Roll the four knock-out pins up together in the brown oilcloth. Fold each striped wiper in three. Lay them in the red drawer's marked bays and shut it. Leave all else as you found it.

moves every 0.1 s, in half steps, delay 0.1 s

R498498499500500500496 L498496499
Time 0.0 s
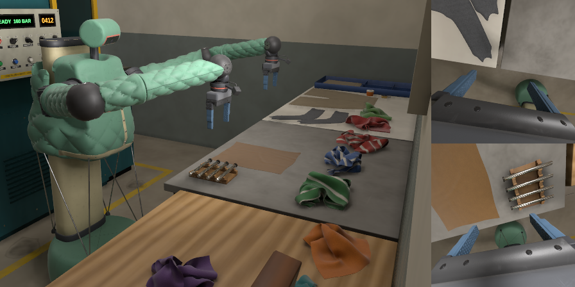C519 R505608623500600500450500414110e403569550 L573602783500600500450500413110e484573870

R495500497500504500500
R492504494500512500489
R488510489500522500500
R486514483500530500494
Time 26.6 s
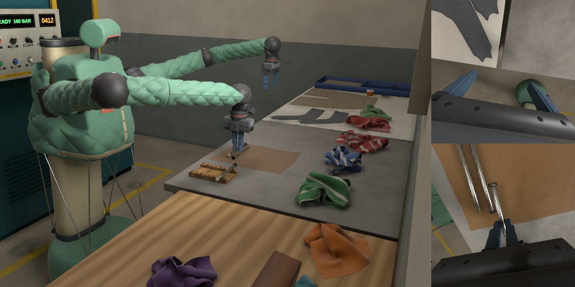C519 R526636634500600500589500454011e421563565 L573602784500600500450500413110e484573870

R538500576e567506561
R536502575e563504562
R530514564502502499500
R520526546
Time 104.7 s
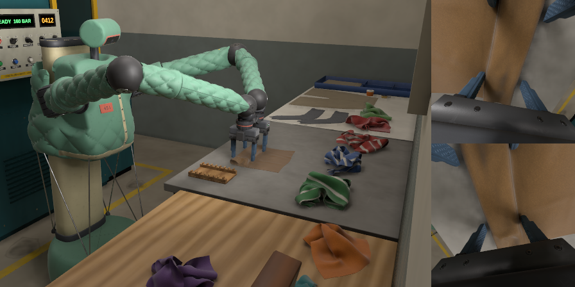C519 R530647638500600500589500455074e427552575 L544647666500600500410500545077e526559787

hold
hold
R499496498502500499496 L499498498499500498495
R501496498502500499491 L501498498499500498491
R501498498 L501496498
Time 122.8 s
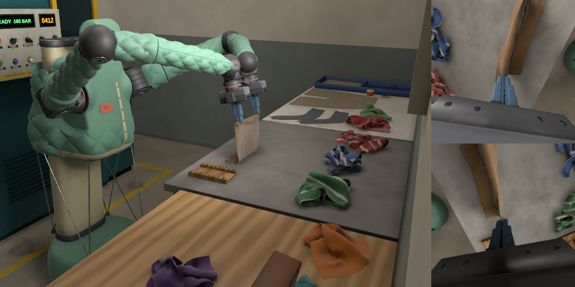C519 R526608633523597488586474455002e408529572 L546608672523597489414525544002e517544803

hold
hold
hold
hold
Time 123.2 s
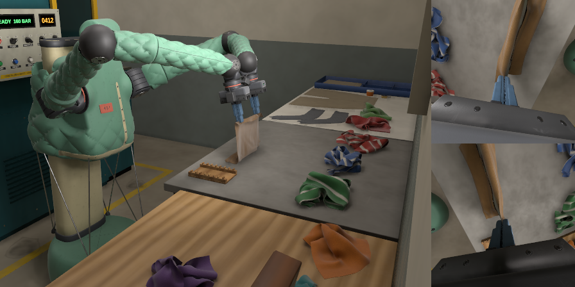C519 R526608633523597489586474455002e408529572 L546608671523597489414525544002e517544803

hold
hold
hold
Re514518498
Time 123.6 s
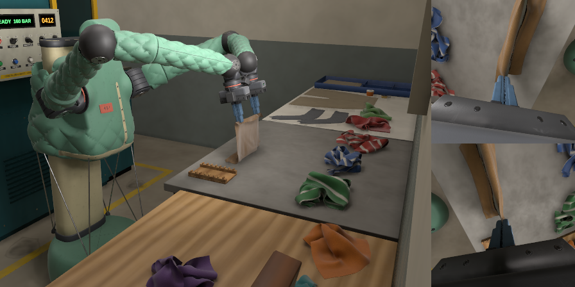C519 R526607633523597488586474455002e408529572 L546608671523597489414525544002e517544803

Re518542484
Re521564475
Re522576470
Re523576474
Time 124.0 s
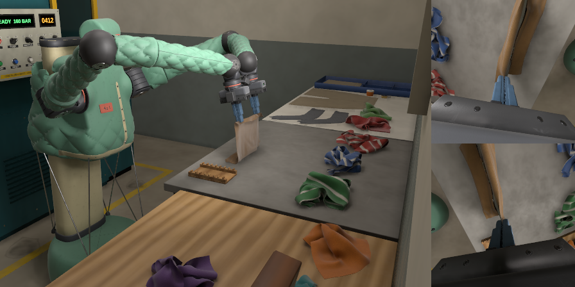C519 R526607633523597489586475455002e410538567 L546608671523597489414525544002e517544803

Re525576478
Re525578480
Re524578482
Re525578486
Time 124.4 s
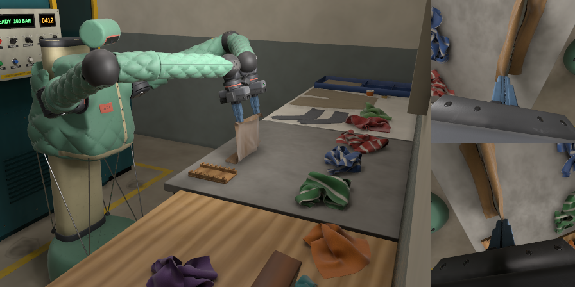C519 R526607633523597489586475455002e413551562 L546608671523597489414525544002e517544803

Re524578489
Re525578492
Re523580493
Re524578497
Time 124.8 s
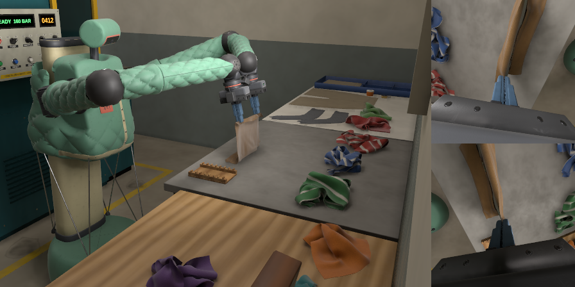C519 R526607633523597489586475455002e416566560 L546608671523597489414525544002e517544803

Re523576499
R492500502e519566500 L492498502499500498500
R483504507497500497500 L485502507499500496500
R474506512496500495500 L474506512496500495500
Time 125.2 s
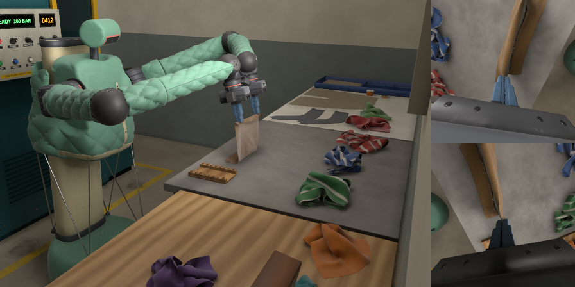C519 R525608633523597489586474455002e418577559 L545608672523597489414526544002e517544804

R465510515496500493500 L465510515496500493500e498506513
R461512516496500493500 L462512518496500493500e496504514
R458514519495500491500 L460514519498500492500
R460514519497500490500 L462514518497500490500
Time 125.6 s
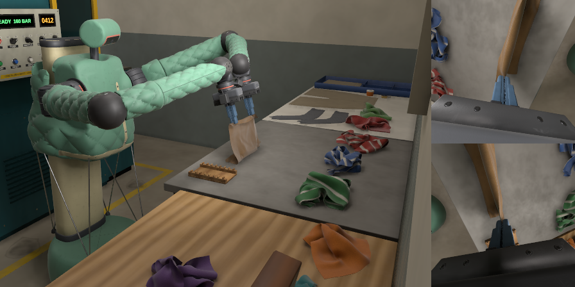C519 R520610636527595486585469456002e416577557 L539611675527595486415530543002e516544808

R460518521498500492500 L460516519495500491500
R462520518496500493500 L462520518496500493500
R464522518496500493500 L465522517496500493500
R465526515496500493500e495532491 L465526515498500492500
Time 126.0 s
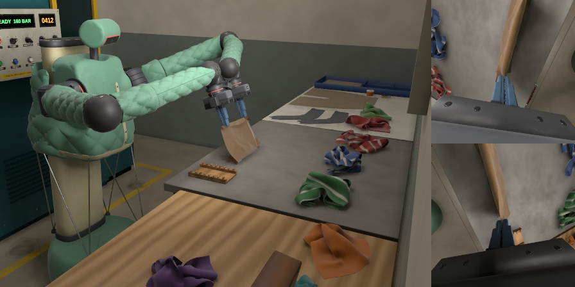C519 R512614640533593483582463457002e413579555 L532615679533593483417537542002e515546813

R467530514498500494500e505578494 L467526514498500492500
R467532514498500492500e513620500 L468528512498500492500
R471534513496500493500e512634505 L471530513496500495500
R471534513496500493500e510620512 L471532513496500495500
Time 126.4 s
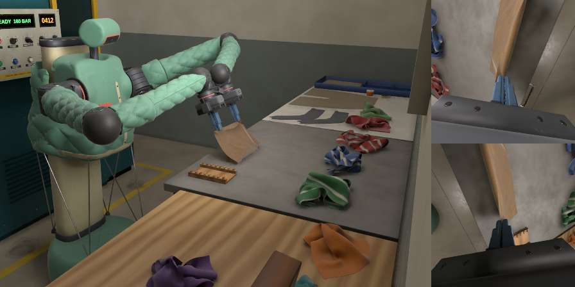C519 R505621644538590481580457458002e413599554 L525622682538590481420543541002e515549816

R473532513496500493500e503598510 L473532513496500493500
R474532510496500495500e499586509 L476532510
R480532508497500497500e499572509 L480532508499500496500
R483534507497500497500e496560507 L483530507499500496500
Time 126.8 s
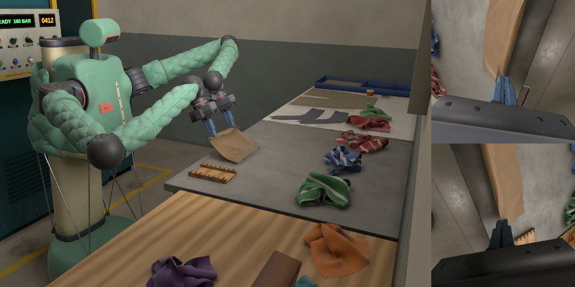C519 R500628646541589479579454459002e414612555 L521628684541589479421546540002e515551817

R487534504e494550506 L483532505499500496500
R487532504499500496500e491546505 L487530504499500496500
R489530504499500496500e490540503 L489530504
R490528503e490536501 L490528503499500498500
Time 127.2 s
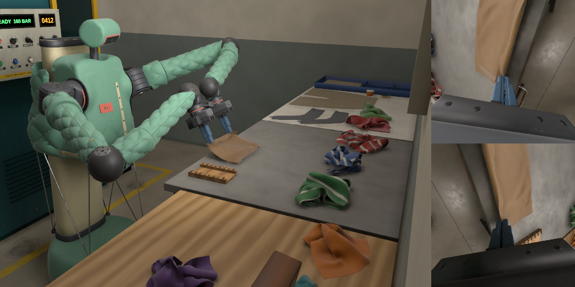C519 R497636647544587478577451460002e412625557 L518636686544587478422549540002e517555817

R494524502 L494524502
R496522501 L496522501
R496522499 L496522501e507508489
R498518499 L498516499
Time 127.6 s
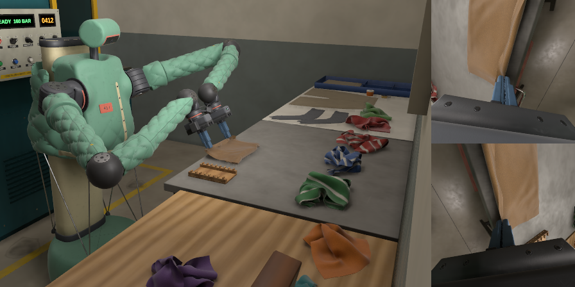C519 R497641648544587477577451460002e411628557 L517642686544587478423549540002e518557816

R498512499 L498510499
R498506501 L498506501
hold
hold
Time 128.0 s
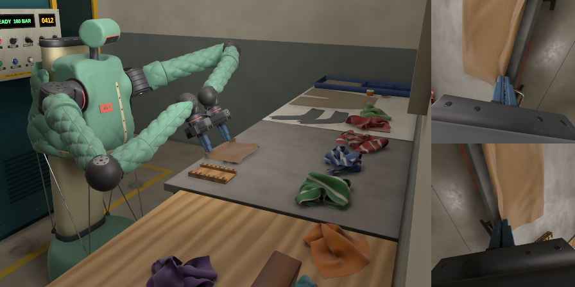C519 R497644648544587477577451460002e410630557 L517644686544587478423549540002e518558815

hold
hold
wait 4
R496496499500500500512 L496494499501500502513
R496496499501500502500
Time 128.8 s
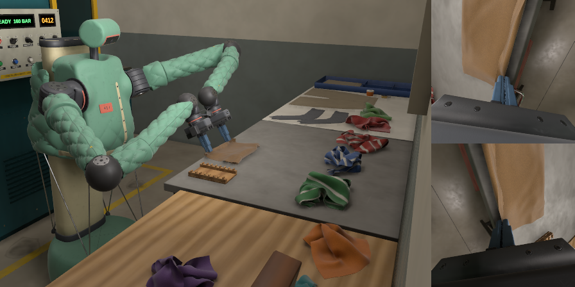C519 R497644648544587477577451460002e410630557 L517644686544587478423549540002e518558815

L496494499501500502500
R498496501
hold
hold
